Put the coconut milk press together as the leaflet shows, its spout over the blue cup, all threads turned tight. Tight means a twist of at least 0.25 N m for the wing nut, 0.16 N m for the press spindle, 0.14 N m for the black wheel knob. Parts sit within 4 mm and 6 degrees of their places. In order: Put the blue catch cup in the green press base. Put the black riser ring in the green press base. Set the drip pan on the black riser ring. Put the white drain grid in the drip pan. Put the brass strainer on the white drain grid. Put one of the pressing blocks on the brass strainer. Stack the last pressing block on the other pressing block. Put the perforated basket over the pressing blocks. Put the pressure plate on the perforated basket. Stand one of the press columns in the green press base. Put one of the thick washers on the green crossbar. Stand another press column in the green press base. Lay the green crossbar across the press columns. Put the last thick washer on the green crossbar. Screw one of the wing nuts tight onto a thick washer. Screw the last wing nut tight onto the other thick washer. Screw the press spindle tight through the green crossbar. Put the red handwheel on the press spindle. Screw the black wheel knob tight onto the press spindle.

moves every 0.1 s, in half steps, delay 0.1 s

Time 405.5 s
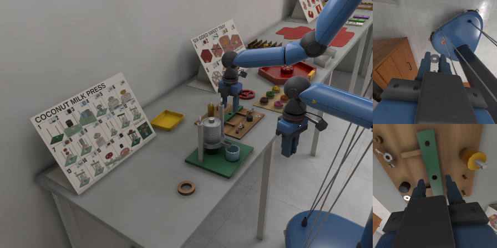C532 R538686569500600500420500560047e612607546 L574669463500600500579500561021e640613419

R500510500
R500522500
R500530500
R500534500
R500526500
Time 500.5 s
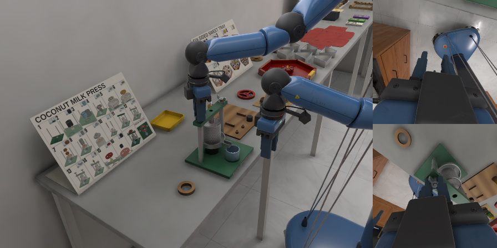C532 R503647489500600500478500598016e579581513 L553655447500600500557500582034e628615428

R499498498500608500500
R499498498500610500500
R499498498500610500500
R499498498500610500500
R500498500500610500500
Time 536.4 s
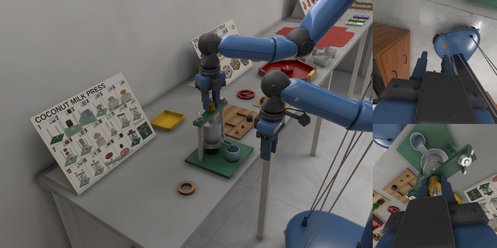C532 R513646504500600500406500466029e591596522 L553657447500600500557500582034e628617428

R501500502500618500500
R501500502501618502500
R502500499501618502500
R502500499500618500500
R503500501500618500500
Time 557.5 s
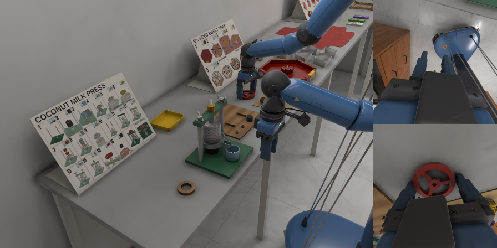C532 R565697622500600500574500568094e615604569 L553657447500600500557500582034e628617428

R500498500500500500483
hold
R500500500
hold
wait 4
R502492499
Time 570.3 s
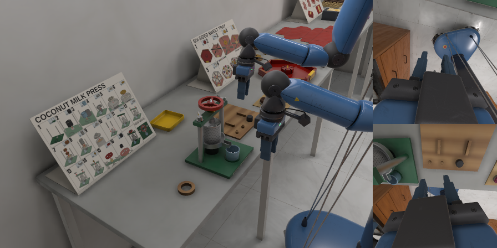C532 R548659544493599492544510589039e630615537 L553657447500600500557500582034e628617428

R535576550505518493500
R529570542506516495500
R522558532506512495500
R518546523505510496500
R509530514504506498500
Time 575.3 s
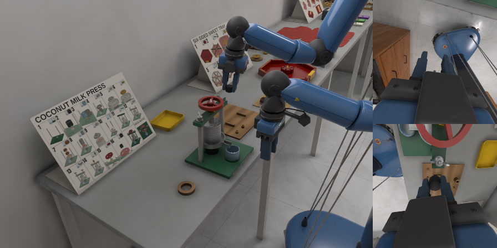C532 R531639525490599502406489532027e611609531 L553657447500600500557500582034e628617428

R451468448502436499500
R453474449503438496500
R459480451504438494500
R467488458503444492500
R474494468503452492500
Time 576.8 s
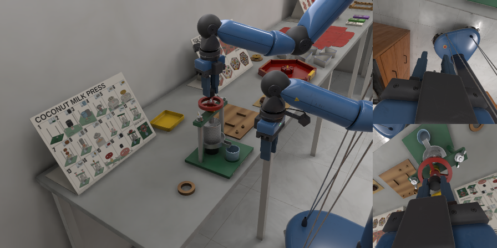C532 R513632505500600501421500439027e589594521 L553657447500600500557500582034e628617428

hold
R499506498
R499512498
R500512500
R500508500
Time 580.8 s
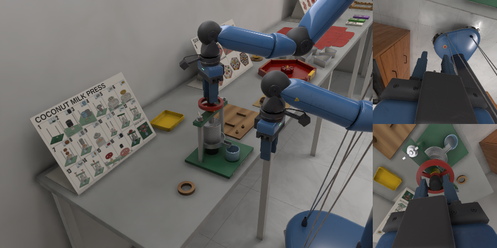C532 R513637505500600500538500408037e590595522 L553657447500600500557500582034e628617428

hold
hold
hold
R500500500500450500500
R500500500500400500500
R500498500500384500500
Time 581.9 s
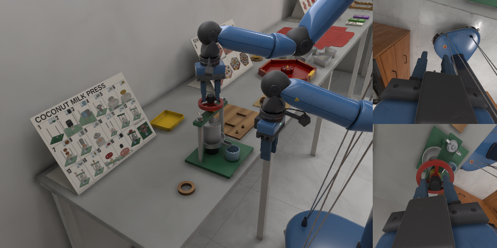C532 R513637504500600500598500520037e590595522 L553657447500600500557500582034e628617428

R500500500500382500500
R500498500500382500500
R500498500500382500500
R500500500500382500500
R501500502500382500500
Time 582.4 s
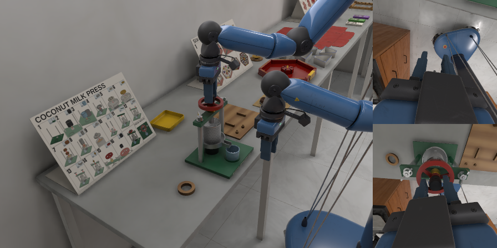C532 R513637504500600500524500597037e590595522 L553657447500600500557500582034e628617428

R501500502500382500500
R500500500500384500500
R500500500500382500500
R500498500500382500500
R502498499502382499500
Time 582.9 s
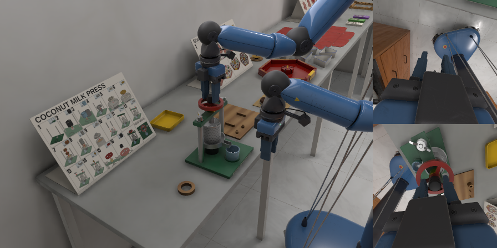C532 R513638504500600500423500563037e590595522 L553657447500600500557500582034e628617428

R502500499500382500500
R500500500500382500500
R500498500500384500500
R500498500500382500500
R500500500500382500500
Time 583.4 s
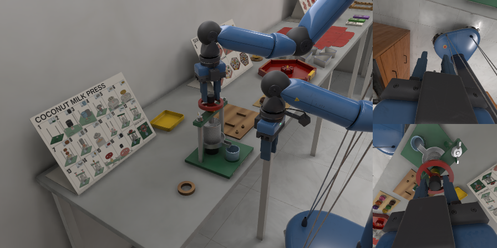C532 R513637504500600500409500458037e589595522 L553657447500600500557500582034e628617428

R500500500500384500500
R500500500500382500500
R500500500500388500478
R502498499500422500500
R502498499498458501500
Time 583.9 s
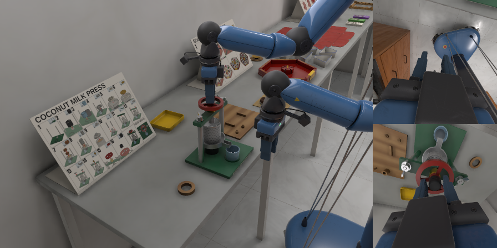C532 R513637504500600500492500400034e589595521 L553657447500600500557500582034e628617428

R500500500498482501500
hold
hold
hold
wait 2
R500500500500550500500
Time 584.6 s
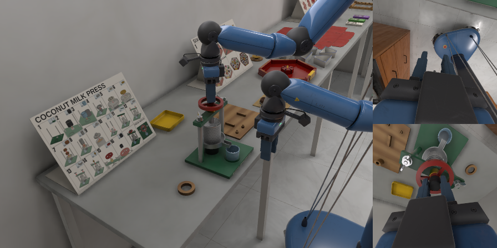C532 R513637504500600500505500400027e590595522 L553657447500600500557500582034e628617428

R500500500500600500500
R500500500500616500500
R500500500500618500500
R500500500500618500500
R500500500500618500500
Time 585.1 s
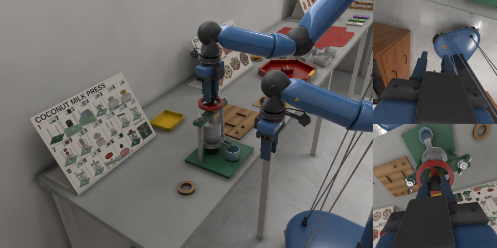C532 R513637504500600500423500437027e590595522 L553657447500600500557500582034e628617428

R500500500500618500500
R500500500500618500500
R500500500500618500500
R500500500501618502500
R500500500501618502500
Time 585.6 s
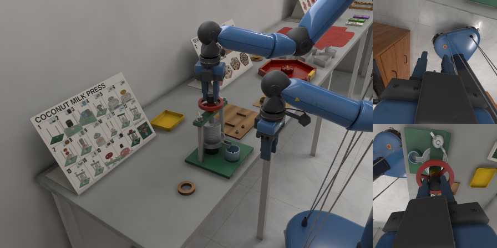C532 R513637504500600500409500542027e590595522 L553657447500600500557500582034e628617428

R500500500500616500500
R500500500500616500500
R500500500500618500500
R500500500500618500500
R500500500500618500500
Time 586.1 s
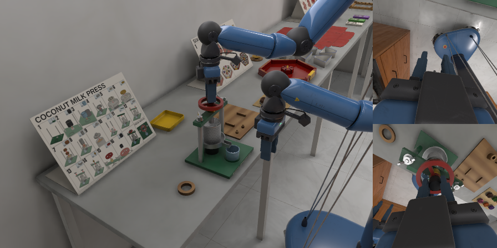C532 R514638504500600500499500600027e590595522 L553657447500600500557500582034e628617428

R500500500500618500500
R500500500500618500500
R500500500500618500500
R500500500500618500500
R500500500500618500500
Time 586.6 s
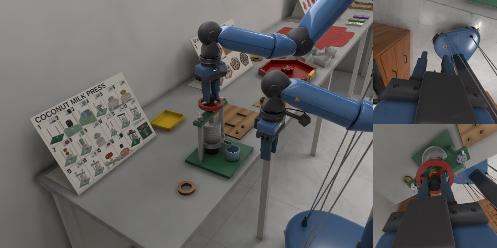C532 R513638504500600500590500545027e590595522 L553657447500600500557500582034e628617428

R500500500500618500500
R500500500500618500500
R500500500500618500500
R500500500500618500500
R500500500500612500510
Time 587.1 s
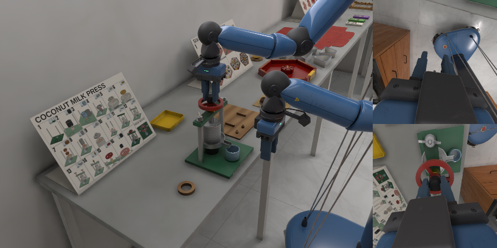C532 R513638504500600500579500438027e590595522 L553657447500600500557500582034e628617428

R500500500500578500500
R500500500500542500500
R500500500500518500500
hold
hold
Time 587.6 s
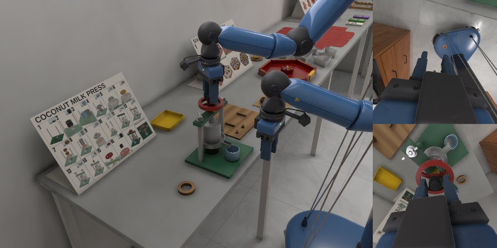C532 R513638504500600500538500408037e590595522 L553657447500600500557500582034e628617428

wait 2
R500498500500450500500
R500498500500400500500
R501500502500384500500
R503500501500382500500
R502500499500382500500
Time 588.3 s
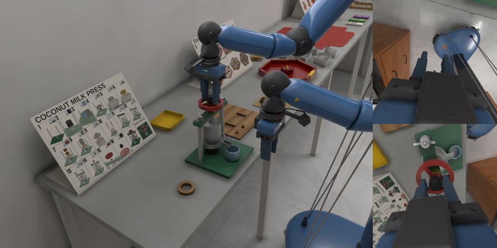C532 R513638504500600500584500445037e590595522 L553657447500600500557500582034e628617428

R500500500500382500500
R500500500500382500500
R500498500500382500500
R500498500500382500500
R500500500500382500500
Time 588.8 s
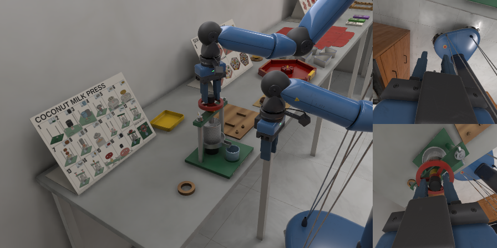C532 R513638504500600500586500552037e590596522 L553657447500600500557500582034e628617428

R500500500500382500500
R500500500502384499500
R500500500502382499500
R502500499500382500500
R502498499500382500500
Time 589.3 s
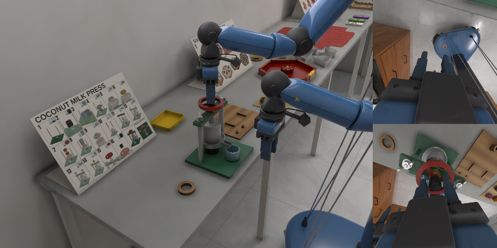C532 R513638504500600500490500600037e590595521 L553657447500600500557500582034e628617428

R500498500500382500500
R500500500500384500500
R501500502500384500500
R500500500500382500500
R500500500500382500500
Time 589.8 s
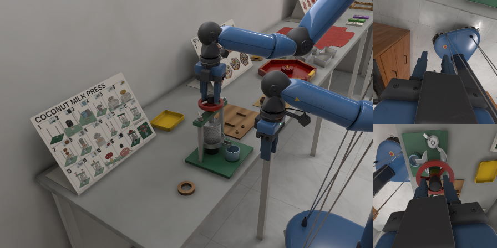C532 R513638504500600500406500535037e590596522 L553657447500600500557500582034e628617428

R500498500500382500500
R500498500500382500500
R500500500500382500500
R502500499500382500500
R500500500500382500500
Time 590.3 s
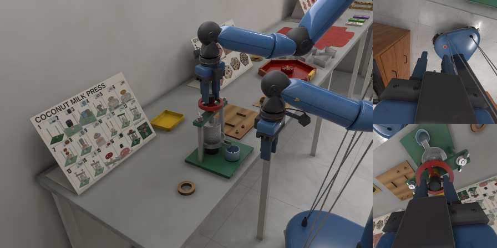C532 R513638504500600500428500430037e590595522 L553657447500600500557500582034e628617428

R500500500500390500478
R500498500500422500500
R500498500500458500500
R500500500500484500500
hold
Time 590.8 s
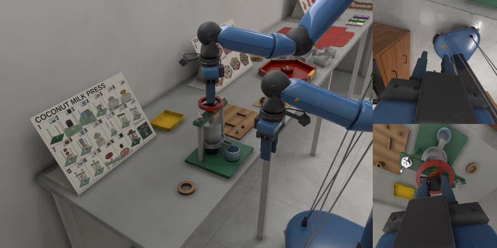C532 R513638504500600500503500400027e589595522 L553657447500600500557500582034e628617428

hold
R502500499500500500500
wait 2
R502500499500550500500
R502500499500600500500
R502500499500614500500
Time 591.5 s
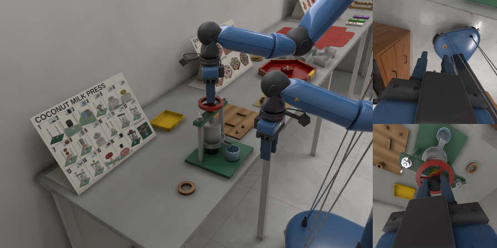C532 R513638504500600500489500401027e590595522 L553657447500600500557500582034e628617428

R502500499500616500500
R502500499500618500500
R502500499500618500500
R500500500500618500500
R500500500500618500500
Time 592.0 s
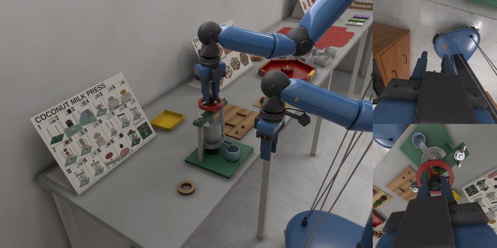C532 R513638505500600500406500466027e590595522 L553657447500600500557500582034e628617428

R499500498500618500500
R499500498500618500500
R499500498500618500500
R499500498500618500500
R499500498500616500500
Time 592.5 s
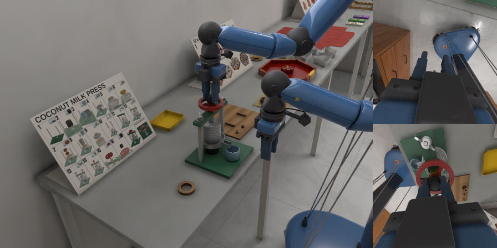C532 R514638504500600500428500570027e590595522 L553657447500600500557500582034e628617428

R499500498500616500500
R498500501500618500500
R498500501500618500500
R498500501500618500500
R498500501500618500500
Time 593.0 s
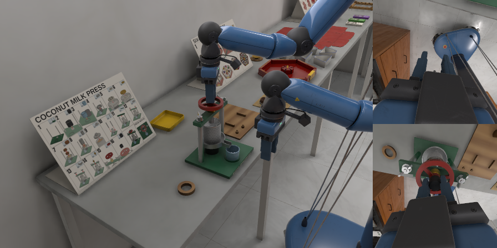C532 R514638504500600500531500595027e590596522 L553657447500600500557500582034e628617428

R498500501500618500500
R498500501500618500500
R498500501500618500500
R500500500500618500500
R500500500500618500500
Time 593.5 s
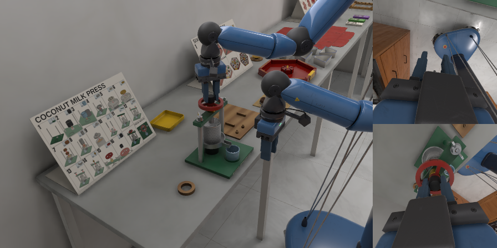C532 R513638504500600500599500513027e590595521 L553657447500600500557500582034e628617428

R501500502500618500500
R501500502500618500500
R501500502500612500510
R501500502500578500500
R501500502500542500500
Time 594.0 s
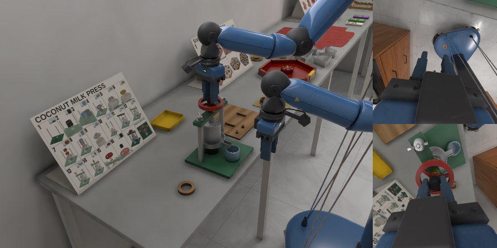C532 R513638504500600500556500417027e590595522 L553657447500600500557500582034e628617428

R500500500500518500500
hold
hold
hold
hold
hold
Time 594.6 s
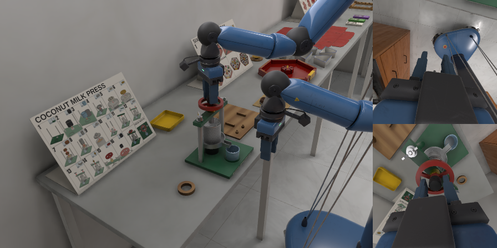C532 R513638504500600500539500408037e590595522 L553657447500600500557500582034e628617428

R501500502500450500500
R501500502500400500500
R502500499500384500500
R502498499500382500500
R500498500500382500500
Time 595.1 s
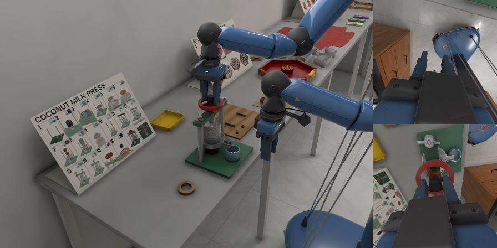C532 R513638504500600500589500455037e590595522 L553657447500600500557500582034e628617428

R500500500500382500500
R500500500500382500500
R500500500500382500500
R500500500500382500500
R500500500500384500500
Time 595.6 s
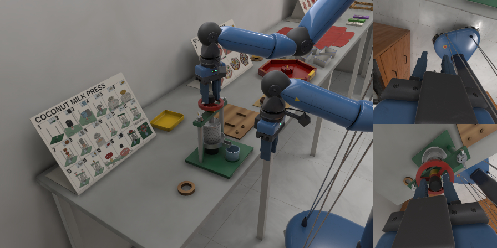C532 R513638504500600500579500561037e590596522 L553657447500600500557500582034e628617428

R500498500500384500500
R500498500500382500500
R502500499500382500500
R502500499500382500500
R500500500502382499500
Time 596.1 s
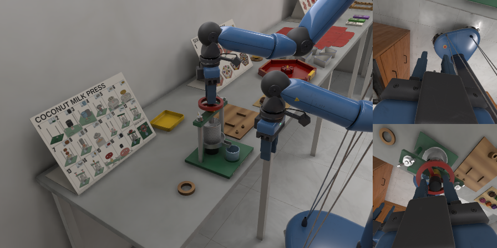C532 R513638504500600500479500598037e590596522 L553657447500600500557500582034e628617428

R500498500502384499500
R500498500500382500500
R500500500500382500500
R501500502500382500500
R500500500500382500500
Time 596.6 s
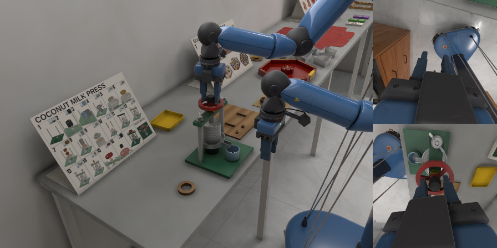C532 R513638504500600500403500524037e590595522 L553657447500600500557500582034e628617428

R500500500500384500500
R502498499500384500500
R502498499500382500500
R500500500500382500500
R500500500500382500500
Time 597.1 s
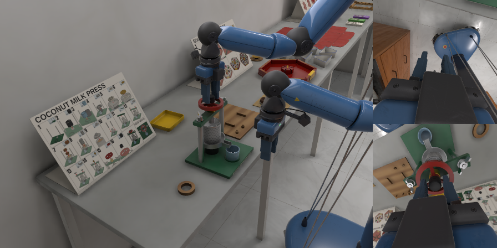C532 R513638504500600500436500423037e590596522 L553657447500600500557500582034e628617428

R500500500500388500478
R500500500500422500500
R500498500500460500500
R501498502500484500500
hold
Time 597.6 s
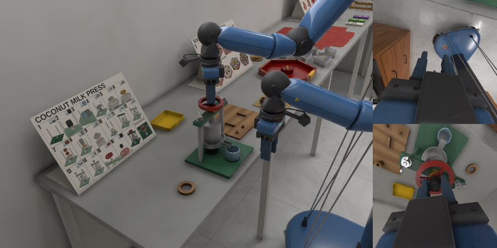C532 R513638504500600500504500400027e590595522 L553657447500600500557500582034e628617428

hold
R500500500500500500500
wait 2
R500500500500550500500
R500500500500600500500
R500500500500616500500
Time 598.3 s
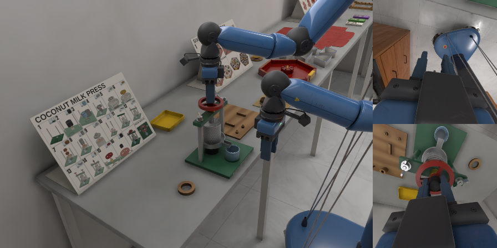C532 R513638504500600500479500402027e590595522 L553657447500600500557500582034e628617428

R500500500500616500500
R500500500500618500500
R500500500500618500500
R500500500500618500500
R500500500500618500500
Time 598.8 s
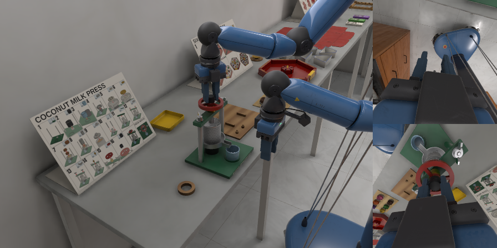C532 R513638504500600500403500476027e590595522 L553657447500600500557500582034e628617428

R500500500500618500500
R500500500500616500500
R500500500500618500500
R500500500500618500500
R500500500500618500500
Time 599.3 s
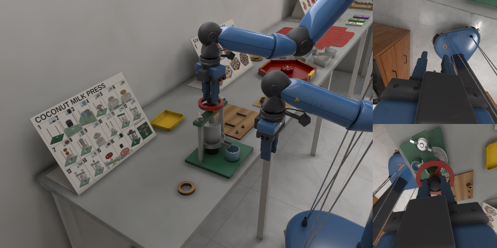C532 R514638504500600500437500577027e590596522 L553657447500600500557500582034e628617428

R500500500500618500500
R500500500500618500500
R500500500500618500500
R500500500500618500500
R500500500500618500500
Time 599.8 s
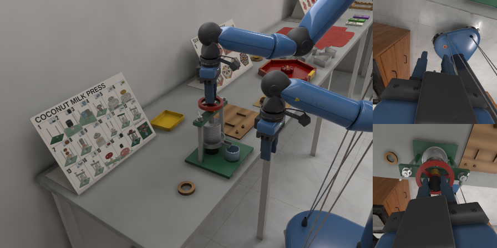C532 R514638504500600500542500591027e590596522 L553657447500600500557500582034e628617428

R500500500500616500500
R500500500500618500500
R500500500500618500500
R500500500500618500500
R500500500500618500500
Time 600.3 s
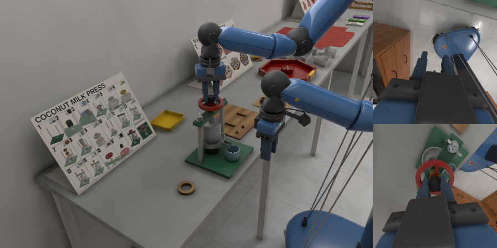C532 R513638504500600500600500501027e590596522 L553657447500600500557500582034e628617428

R500500500500618500500
R500500500500618500500
R500500500500610500510
R500500500500578500500
R500500500500542500500
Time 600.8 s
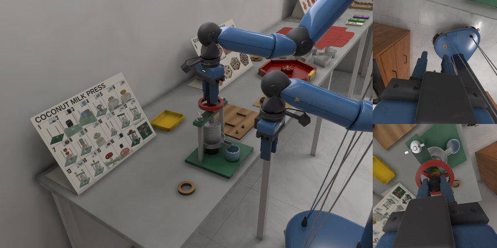C532 R513638504500600500550500413027e590595522 L553657447500600500557500582034e628617428

R500500500500518500500
hold
hold
hold
hold
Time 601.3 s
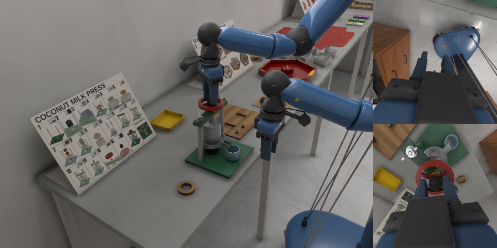C532 R513638504500600500539500408037e590595522 L553657447500600500557500582034e628617428

hold
R503498501500454500500
R501498502500406500500
R500500500500392500500
R500500500500392500500
R500500500500390500500
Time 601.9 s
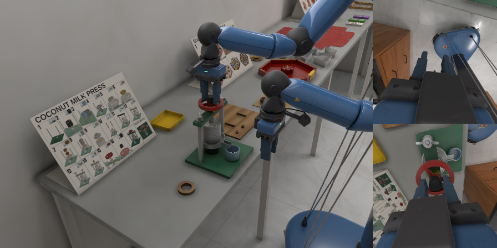C532 R513638504500600500587500451037e590595522 L553657447500600500557500582034e628617428

R500500500500390500500
R500500500500392500500
R502498499500392500500
R502498499500390500500
R500500500500390500500
